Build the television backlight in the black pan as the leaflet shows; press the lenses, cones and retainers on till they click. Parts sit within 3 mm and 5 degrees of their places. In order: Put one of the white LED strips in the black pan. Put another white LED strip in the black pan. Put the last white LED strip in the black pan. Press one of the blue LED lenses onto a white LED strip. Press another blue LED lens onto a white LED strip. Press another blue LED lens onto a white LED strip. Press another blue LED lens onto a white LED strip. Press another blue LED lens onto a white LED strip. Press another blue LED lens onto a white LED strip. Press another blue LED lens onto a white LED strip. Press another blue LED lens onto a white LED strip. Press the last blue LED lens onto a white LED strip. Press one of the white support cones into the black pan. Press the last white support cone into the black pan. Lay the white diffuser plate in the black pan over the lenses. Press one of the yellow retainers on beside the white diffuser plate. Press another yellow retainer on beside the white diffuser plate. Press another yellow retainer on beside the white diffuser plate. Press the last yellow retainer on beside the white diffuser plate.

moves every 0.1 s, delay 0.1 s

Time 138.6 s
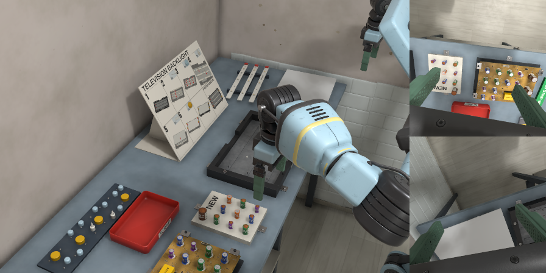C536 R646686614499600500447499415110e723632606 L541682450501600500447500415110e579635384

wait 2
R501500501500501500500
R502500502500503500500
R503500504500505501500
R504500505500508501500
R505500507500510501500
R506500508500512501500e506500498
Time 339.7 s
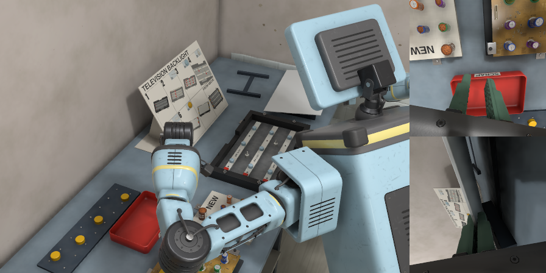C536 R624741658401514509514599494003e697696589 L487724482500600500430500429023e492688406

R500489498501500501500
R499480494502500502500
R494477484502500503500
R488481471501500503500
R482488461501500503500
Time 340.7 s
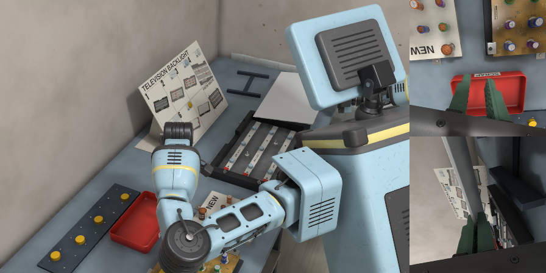C536 R610733629401511511511599496003e714687581 L487724482500600500430500429023e492688406

R476502454
R476502454501500501500
R476502456501500502500
R477502459
R480502465e499531497
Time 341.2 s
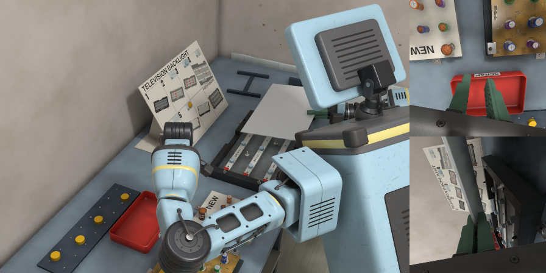C536 R597734605401510513510599496003e719697578 L487724482500600500430500429023e492688406

R485500472e497526497
R487498477501499502500e495516500
R487499477e490501506
R483500471501500502500
R478500463501500502500
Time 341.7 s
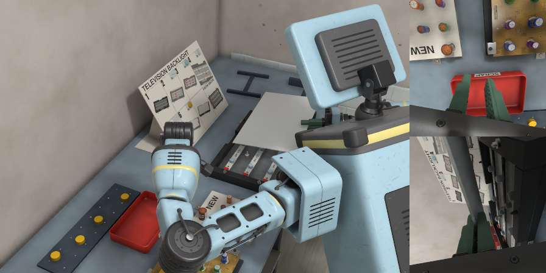C536 R589735591401509513509600496003e717707578 L487724482499600500430500429023e492688406

R475502457
R475502456501500501500
R479502462
R484501471
R491501483
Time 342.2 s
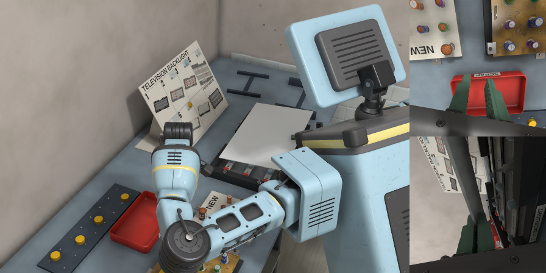C536 R577737571401509514509600496003e701705587 L487724482500600500430500429023e492688406

R496500493
hold
hold
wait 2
R496503500500501502500
R492508500500502503500e488509502
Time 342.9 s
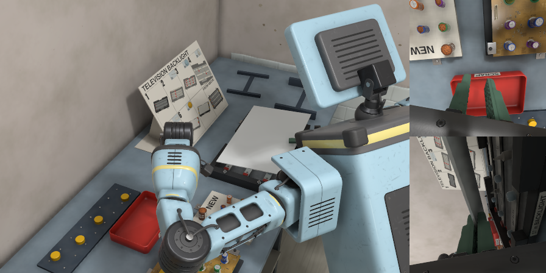C536 R576738568401509514509600496003e696707588 L487724482500600500430500429023e492688406

R492510500500502502500e487509502
R494509500e492509500
R496508500
R498507500
hold
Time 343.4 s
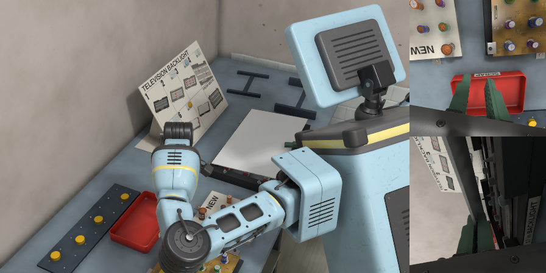C536 R572742568402508516507600496003e692711588 L487724482500600500430500429023e492688406

hold
R500499500
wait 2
R500502500
R500504499
hold
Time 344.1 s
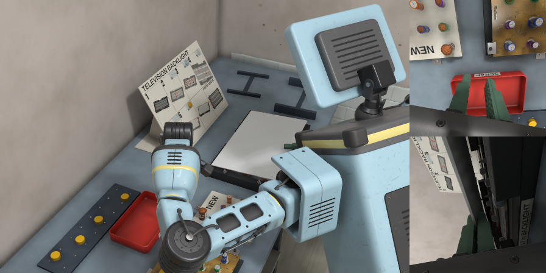C536 R572744568402508516507600496003e692712588 L487724482500600500430500429023e492688406

R500500500
hold
hold
R500500500500501500540
R500500500500501500540
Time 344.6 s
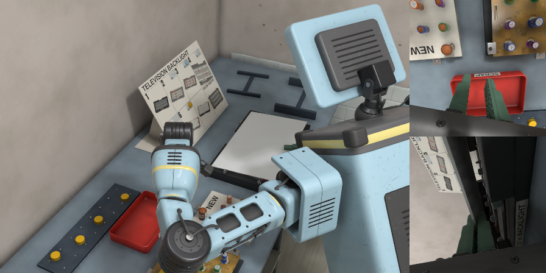C536 R572745568402508516507600496003e692713588 L487724482500600500430500429023e492688406

R500500500500500500540
R500500500500500500529
R500500500
hold
hold
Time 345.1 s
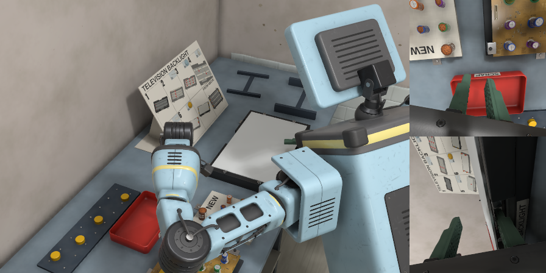C536 R572745568402508517507600496050e691713588 L487724482500600500430500429023e492688406

hold
R510499498 L490502497500500500512
R519498496 L478504494
R524497496 L465506490
R524494497e526493493 L455508487
R519483500e522485495 L449509485
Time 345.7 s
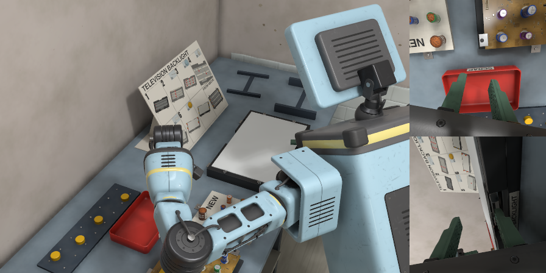C536 R579744566402508517507600495050e698712586 L478726480500600500430500429035e493687405

R513472505e518479496 L448509484
R515475520e527478492 L447509485
R521484535 L447509485
R528490540 L447509485
R531493537 L449509486
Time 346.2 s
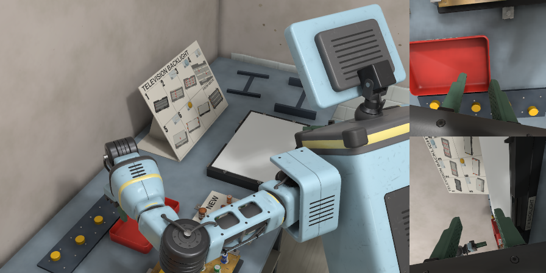C536 R589734574402508517507600496050e713703581 L450731472501600501430501429035e492687406

R531494527e534499474 L456508488
R528493516e528499476 L464506490499500502500
R526491511e525499477 L468505491
R526491510e523498477 L470505492500500501500
R525490508500501500500e520493479 L471505493
